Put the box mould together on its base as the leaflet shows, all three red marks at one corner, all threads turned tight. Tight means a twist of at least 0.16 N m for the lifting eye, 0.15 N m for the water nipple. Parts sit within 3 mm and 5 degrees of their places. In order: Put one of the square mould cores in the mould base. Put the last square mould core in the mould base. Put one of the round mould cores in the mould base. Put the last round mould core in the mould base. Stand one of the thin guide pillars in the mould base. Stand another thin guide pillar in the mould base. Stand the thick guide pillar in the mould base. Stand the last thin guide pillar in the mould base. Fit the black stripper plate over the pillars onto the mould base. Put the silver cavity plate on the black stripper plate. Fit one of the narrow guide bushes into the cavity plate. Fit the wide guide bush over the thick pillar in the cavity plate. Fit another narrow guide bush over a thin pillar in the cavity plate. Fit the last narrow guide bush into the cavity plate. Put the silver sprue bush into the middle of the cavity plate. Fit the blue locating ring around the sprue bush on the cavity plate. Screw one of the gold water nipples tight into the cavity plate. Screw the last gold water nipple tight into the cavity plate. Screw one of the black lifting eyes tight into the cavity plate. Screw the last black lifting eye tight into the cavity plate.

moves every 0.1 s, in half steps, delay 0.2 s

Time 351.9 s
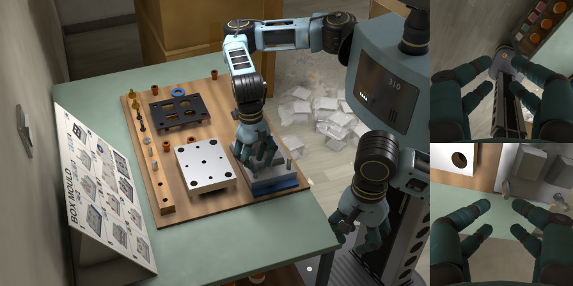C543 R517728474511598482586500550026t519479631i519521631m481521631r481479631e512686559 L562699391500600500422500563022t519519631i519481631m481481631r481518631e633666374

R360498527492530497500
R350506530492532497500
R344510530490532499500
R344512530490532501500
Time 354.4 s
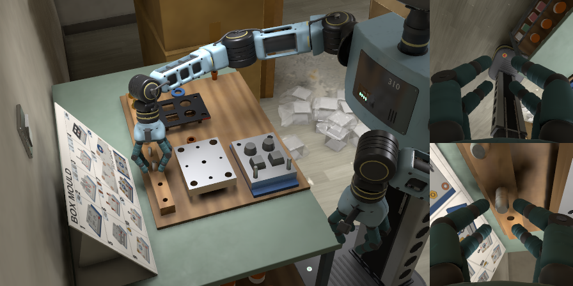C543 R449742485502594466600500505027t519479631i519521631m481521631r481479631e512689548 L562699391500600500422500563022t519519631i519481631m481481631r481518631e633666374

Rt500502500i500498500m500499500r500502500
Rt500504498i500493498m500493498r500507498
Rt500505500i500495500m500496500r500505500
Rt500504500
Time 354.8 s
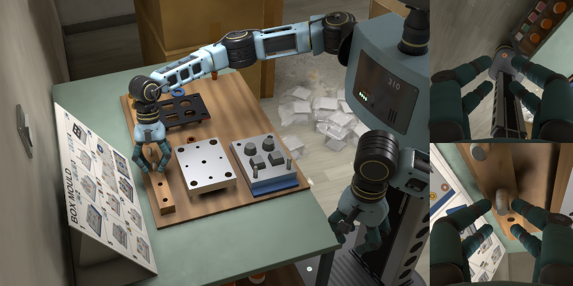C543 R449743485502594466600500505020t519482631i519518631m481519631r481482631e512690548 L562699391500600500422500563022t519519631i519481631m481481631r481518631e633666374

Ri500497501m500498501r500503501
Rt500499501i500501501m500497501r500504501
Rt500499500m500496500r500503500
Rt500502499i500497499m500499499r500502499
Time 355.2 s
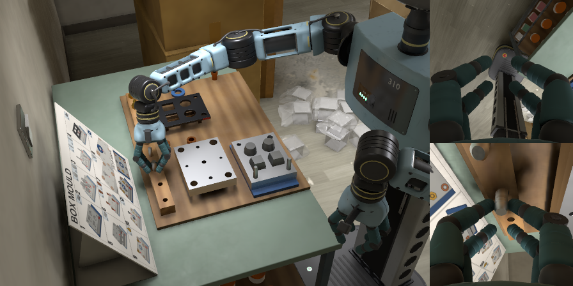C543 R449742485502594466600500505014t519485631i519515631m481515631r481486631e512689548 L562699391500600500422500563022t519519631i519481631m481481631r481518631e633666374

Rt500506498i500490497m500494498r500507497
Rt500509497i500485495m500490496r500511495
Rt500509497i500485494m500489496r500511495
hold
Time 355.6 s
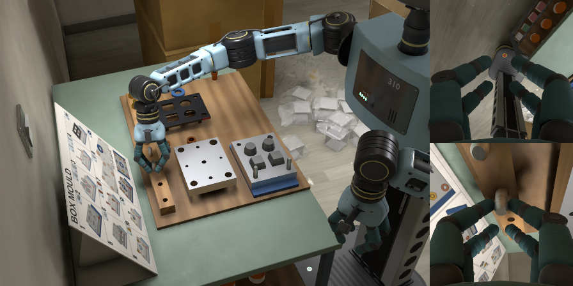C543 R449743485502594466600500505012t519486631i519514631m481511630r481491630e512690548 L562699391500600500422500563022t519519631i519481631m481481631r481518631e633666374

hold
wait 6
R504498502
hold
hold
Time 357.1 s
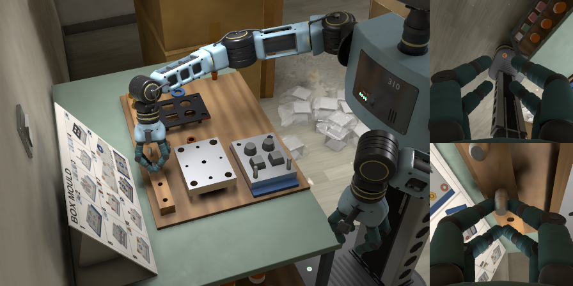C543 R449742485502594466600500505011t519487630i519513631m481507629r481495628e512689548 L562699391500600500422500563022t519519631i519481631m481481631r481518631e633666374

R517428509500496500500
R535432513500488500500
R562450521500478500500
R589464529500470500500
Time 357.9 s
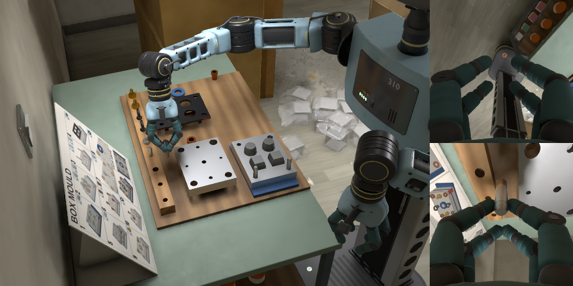C543 R464726490506594467598501522011t519487630i519513631m481507629r481495628e514685566 L562699391500600500422500563022t519519631i519481631m481481631r481518631e633666374

R655504552502446496500
R655506554502446496500
R655506554502446496500
R653506554502446496500
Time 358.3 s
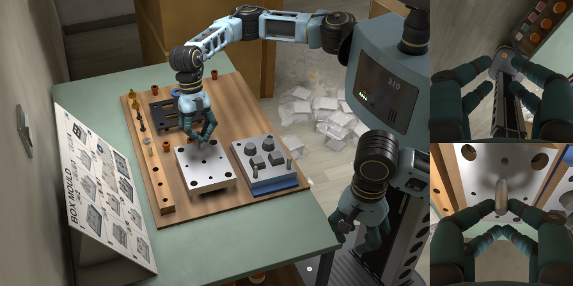C543 R489726498515594470588502548011t519487630i519513631m481507629r481495628e521685581 L562699391500600500422500563022t519519631i519481631m481481631r481518631e633666374

R653504554502446496500
R651504553500446496500
R642510551500450496500
R628516546500456496500
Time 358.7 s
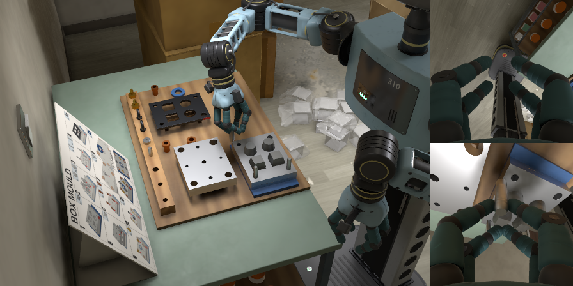C543 R513727507523594476570501571011t519487630i519513631m481507629r481495628e529683592 L562699391500600500422500563022t519519631i519481631m481481631r481518631e633666374

R603520536502464496500
R574518526502474498500
R545514517502484498500
hold
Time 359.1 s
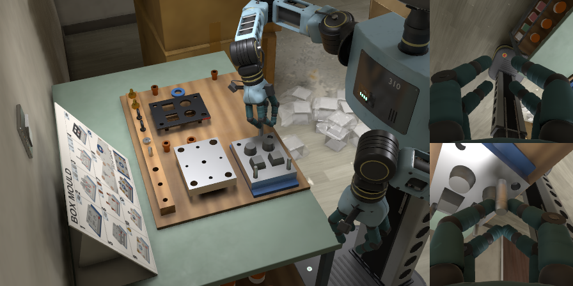C543 R532730514528594482551501586011t519487630i519513631m481507629r481495628e535681598 L562699391500600500422500563022t519519631i519481631m481481631r481518631e633666374

R510502503500496498500
hold
hold
hold
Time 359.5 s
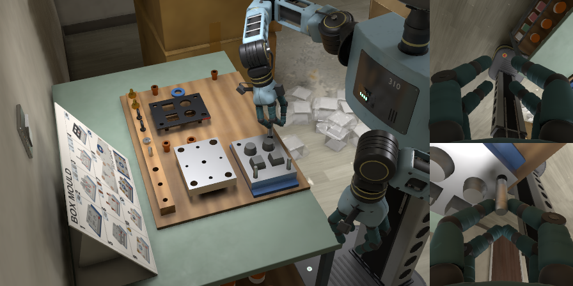C543 R536731515530594484547500588011t519487630i519513631m481507629r481495628e536681599 L562699391500600500422500563022t519519631i519481631m481481631r481518631e633666374

hold
hold
R500500502
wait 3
R502504502
R502506502498500502500
R502510502
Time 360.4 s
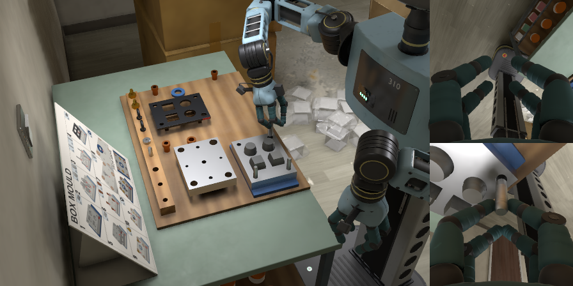C543 R536732515530594484547500588011t519487630i519513631m481507629r481495628e536681599 L562699391500600500422500563022t519519631i519481631m481481631r481518631e633666374

R502510502
R502510500
R502508500
hold
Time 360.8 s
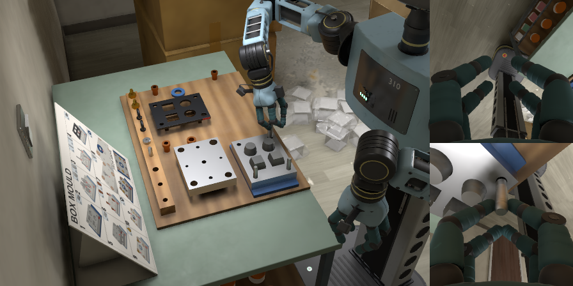C543 R536733516530594483547501588011t519487630i519513631m481507629r481495628e536681600 L562699391500600500422500563022t519519631i519481631m481481631r481518631e633666374

hold
R502500502
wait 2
R502502502
R502506502
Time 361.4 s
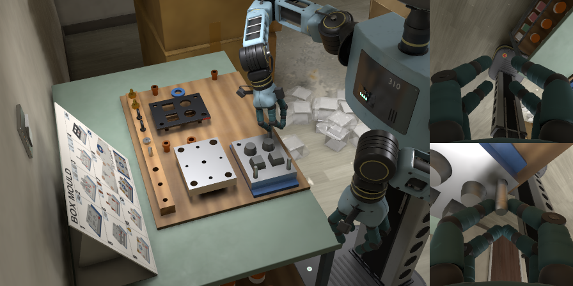C543 R536734516529594483547501588011t519487630i519513631m481507629r481495628e536681600 L562699391500600500422500563022t519519631i519481631m481481631r481518631e633666374

R502510500
R502512500
R502514500
R502514502
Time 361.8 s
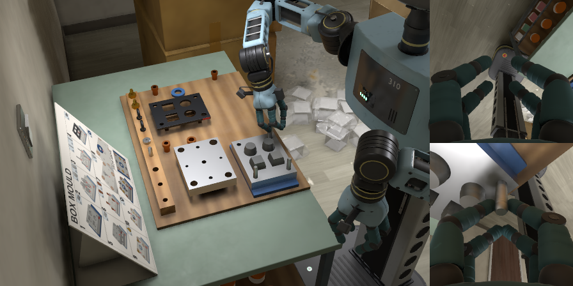C543 R536736516530594483547501588011t519487630i519513631m481507629r481495628e536682600 L562699391500600500422500563022t519519631i519481631m481481631r481518631e633666374

R502512502t500504499i500493498m500497499r500503499
Rt499500500i500501500m500499500r500499500
Rt500498500i500502500m500502500r500498500
Rt500496500i500504500m500504500r500496500
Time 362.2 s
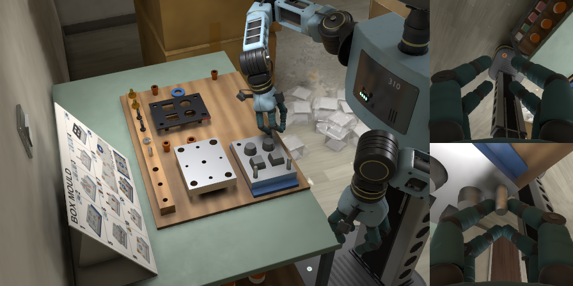C543 R536738516530594483547501588012t518486631i519514632m481508629r481494628e536682600 L562699391500600500422500563022t519519631i519481631m481481631r481518631e633666374

Rt501494500i500505500m500508501r500491501
Rt500494500m500509501r500490502
Rt500497500m500508501r500490502
Rm500506501
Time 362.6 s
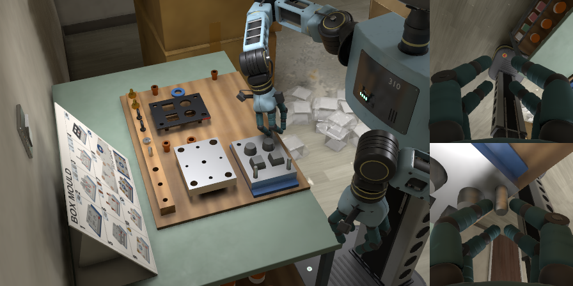C543 R536738516529594483547501588022t519480631i519519632m481514630r481487629e536682600 L562699391500600500422500563022t519519631i519481631m481481631r481518631e633666374

Rr500496501
Ri500500499m500502501
hold
Rr500499500
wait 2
R502486500
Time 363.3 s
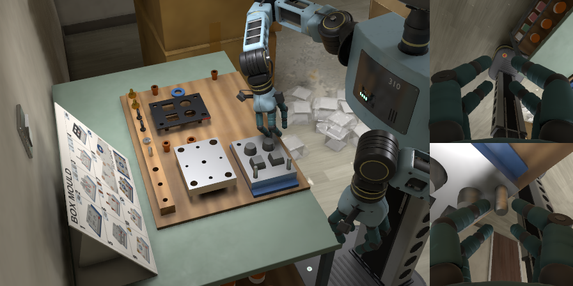C543 R536738516529594483547501588024t518479631i519520631m481520631r481481631e536682600 L562699391500600500422500563022t519519631i519481631m481481631r481518631e633666374

R500472500
R494450500
R484436499500498502500m500499500
R461438495502492504500t500503499i500495499m500494498r500505499
R435450489504488506500t500499500i500501500m500499500r500499500
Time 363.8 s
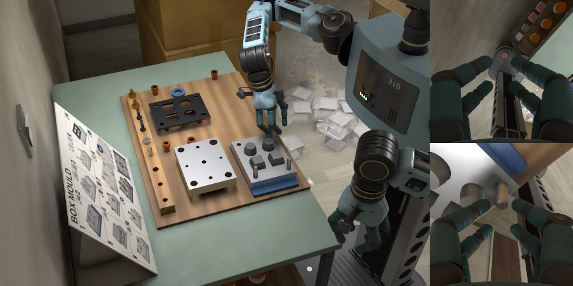C543 R536733516529594483547501588024t518479631i519520631m481520631r481480631e536681599 L562699391500600500422500563022t519519631i519481631m481481631r481518631e633666374

R400472484505482510500t500503500i500495499m500495499r500505499e448510450
R376490480507478513500t500500501i500502501m500503501r500498501
R358502479507474515500
R350508478507472517500
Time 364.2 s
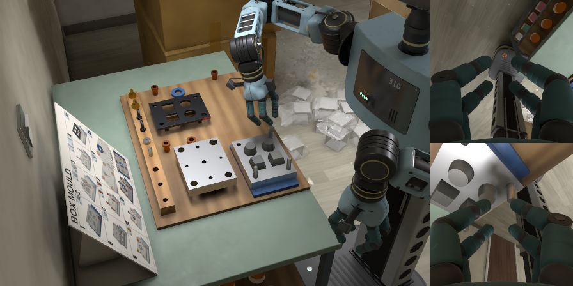C543 R524726514527595487540501591021t518481631i519518630m481516630r481483630e529682593 L562699391500600500422500563022t519519631i519481631m481481631r481518631e633666374

R346512478506472520500
R346512478506472522500
R346514480504472522500
R344514480504472522500
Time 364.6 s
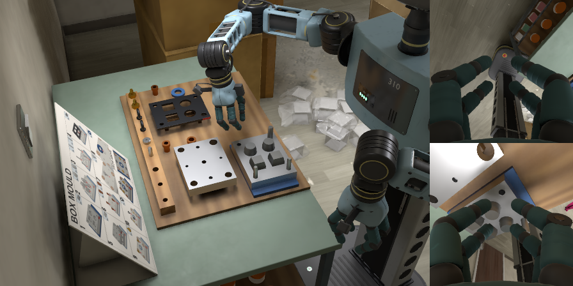C543 R499727510521598494526500597023t518481631i519520631m481519631r481481631e520685580 L562699391500600500422500563022t519519631i519481631m481481631r481518631e633666374

R344514480504472522500
R346514480504472524500
R356518481502474522500
R370524484502476522500
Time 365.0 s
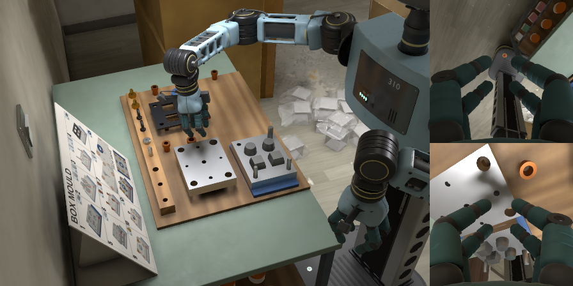C543 R474729507512599498511501599023t518481631i519520631m481520631r481481631e514685565 L562699391500600500422500563022t519519631i519481631m481481631r481518631e633666374

R397524488501480518500
R425522494501486514500
R456514497501492510500
hold
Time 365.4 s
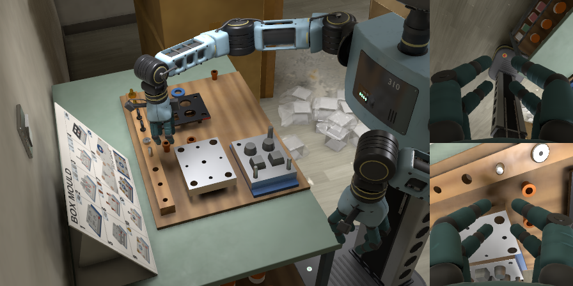C543 R454733504504600500498500600023t518481631i519520631m481520631r481481631e511684551 L562699391500600500422500563022t519519631i519481631m481481631r481518631e633666374

hold
hold
hold
R502514504
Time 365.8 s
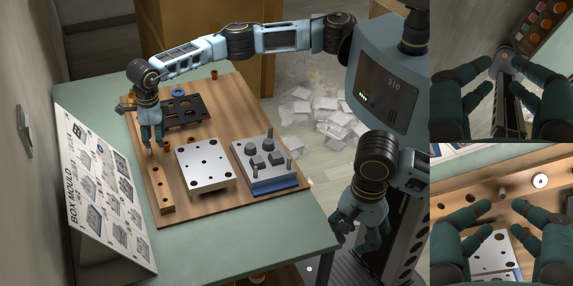C543 R449734503501600500495500600023t518481631i519520631m481520631r481481631e511684549 L562699391500600500422500563022t519519631i519481631m481481631r481518631e633666374

R502528504
R502542506
R502546504
R504544504
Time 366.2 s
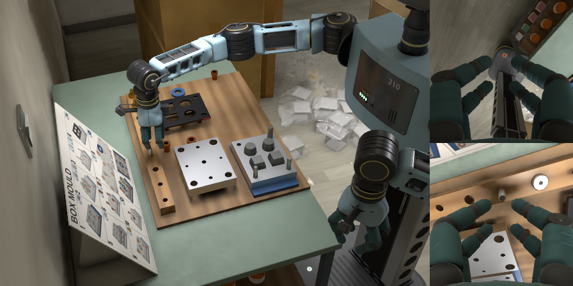C543 R449737504500600500495500600023t518481631i519520631m481520631r481481631e511685549 L562699391500600500422500563022t519519631i519481631m481481631r481518631e633666374

R504534502
hold
hold
R502502500
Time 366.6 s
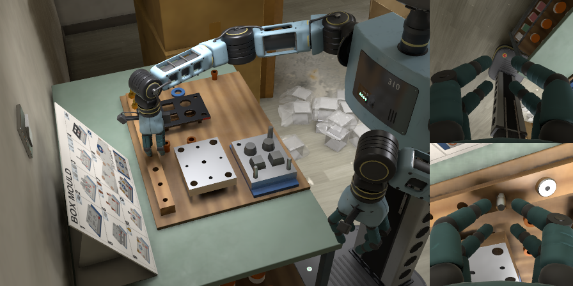C543 R449743504500600500495500600023t518481631i519520631m481520631r481481631e511688549 L562699391500600500422500563022t519519631i519481631m481481631r481518631e633666374

Rt500505500i500494500m500495500r500505500
hold
Rt500506500m500495500r500506500
R502498502t500506500i500494500m500495500r500506500
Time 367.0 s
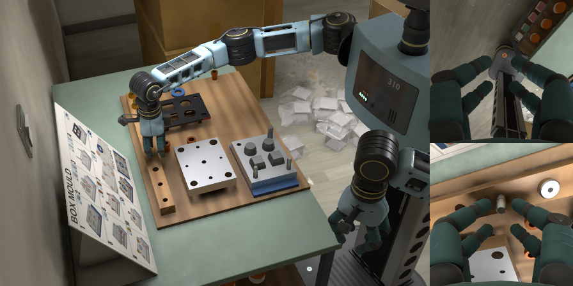C543 R449744504500600500495500600019t518483631i519518631m481518631r481482631e511688549 L562699391500600500422500563022t519519631i519481631m481481631r481518631e633666374

Rt500505500i500495500m500495500r500506500
Rt500502499i500497499m500498499r500502499
Rt500504498i500493497m500494498r500506498
Rt500507496i500488494m500490495r500509495
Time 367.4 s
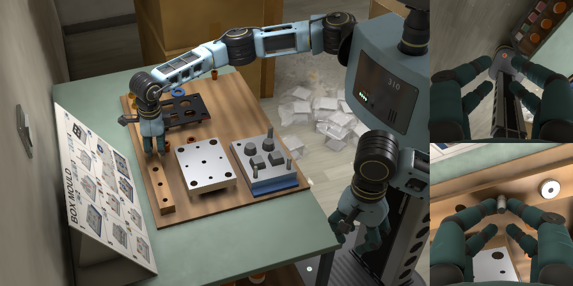C543 R449744504500600500495500600009t518488632i519513632m481512631r481489631e511688549 L562699391500600500422500563022t519519631i519481631m481481631r481518631e633666374

Rt500508496i500487494m500489495r500511495
Rt500509496i500486494m500491496r500509496
Rt500509497
hold
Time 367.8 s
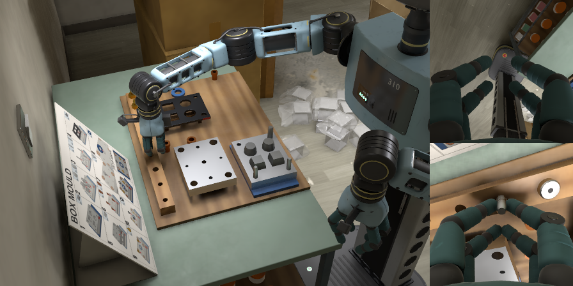C543 R449744504500600500495500600007t518489630i519512631m481507628r481494629e511688549 L562699391500600500422500563022t519519631i519481631m481481631r481518631e633666374

hold
hold
R502486502
R502470502
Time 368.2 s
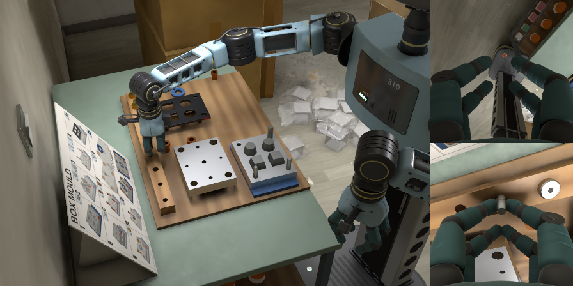C543 R449744504500600500495500600007t518489631i519512631m481506629r481494629e511688549 L562699391500600500422500563022t519519631i519481631m481481631r481518631e633666374

R502448502
R506434502
R514430503500498502500
R529434506
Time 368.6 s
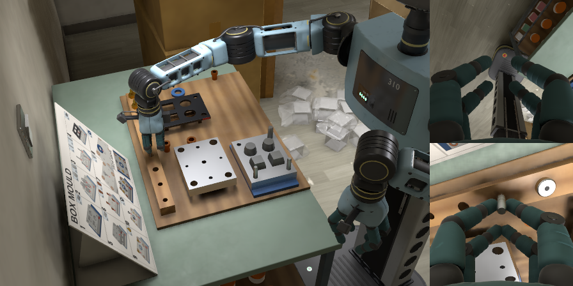C543 R449739504500600500495500600007t518489631i519512631m481506629r481494629e511685550 L562699391500600500422500563022t519519631i519481631m481481631r481518631e633666374

R551446508500494500500
R575460510500492498500
R601476514500488498500
R622488517500486498500
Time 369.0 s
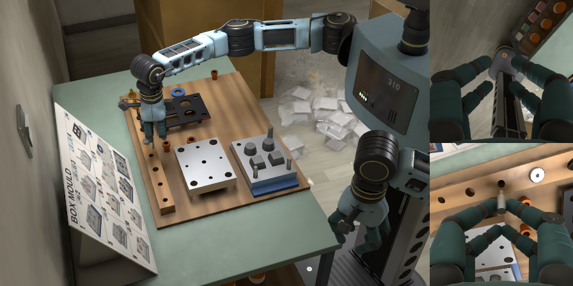C543 R454729504499600500493500600007t518489631i519512631m481506629r481494629e512683557 L562699391500600500422500563022t519519631i519481631m481481631r481518631e633666374

R636496520500486498500e527502588
R644500519500484496500
R646502519500484496500
R646504519502484496500
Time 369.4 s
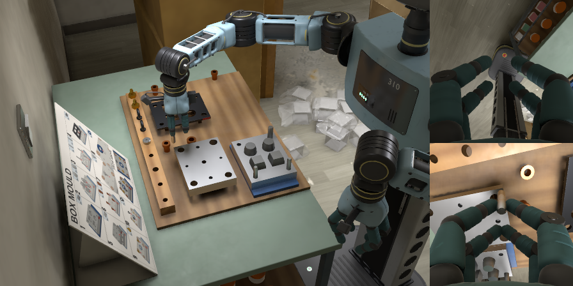C543 R472727507498600500486500599007t518489631i519512631m481506629r481494629e516684572 L562699391500600500422500563022t519519631i519481631m481481631r481518631e633666374

R644504519502484496500
R640506517502486496500
R626514516500486496500
R605524514500488496500
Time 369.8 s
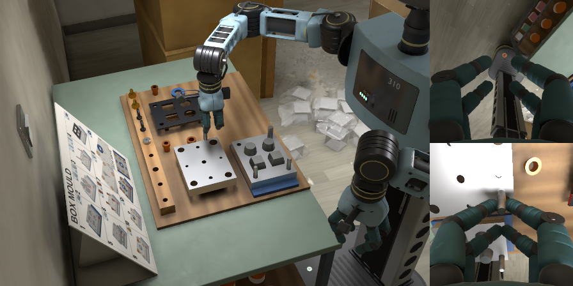C543 R495728509498600500477500597007t518489631i519512631m481506629r481494629e521684582 L562699391500600500422500563022t519519631i519481631m481481631r481518631e633666374

R577528510
R551528506
R528518504
R514510501500498498500
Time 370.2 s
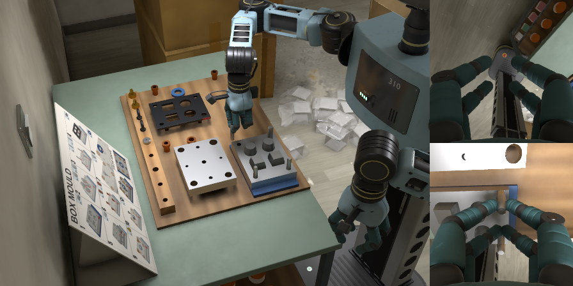C543 R511731511499600500471500596007t518489631i519512631m481506629r481494629e524684587 L562699391500600500422500563022t519519631i519481631m481481631r481518631e633666374

hold
hold
hold
hold
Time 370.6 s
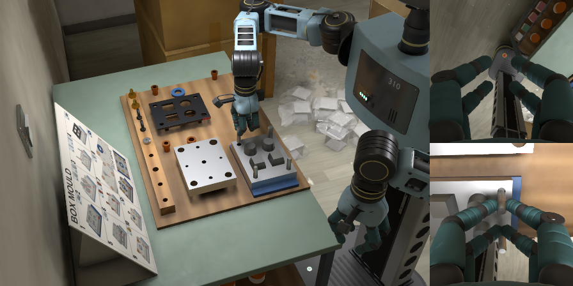C543 R514733511500600500471500596007t518489631i519512631m481506629r481494629e524685587 L562699391500600500422500563022t519519631i519481631m481481631r481518631e633666374

R500504502502500498500
R500508500
R500510500
R502510500
R502510502
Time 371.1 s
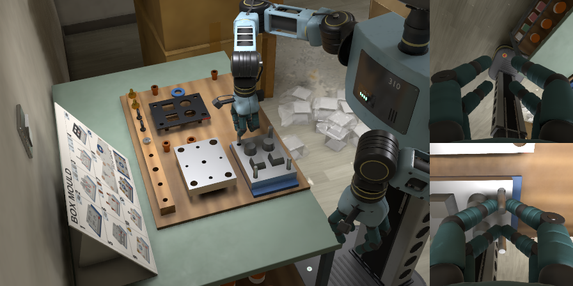C543 R513734511501600501471500596007t518489631i519512631m481506629r481494629e524685586 L562699391500600500422500563022t519519631i519481631m481481631r481518631e633666374

R502508502
R502506502
hold
hold
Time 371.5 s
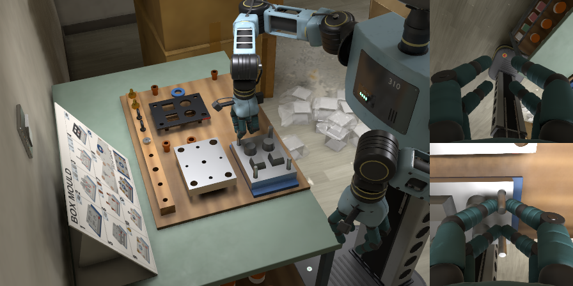C543 R513735511501600501471500596007t518489631i519512631m481506629r481494629e524685586 L562699391500600500422500563022t519519631i519481631m481481631r481518631e633666374

hold
hold
R502504502
R502508502
R502512502
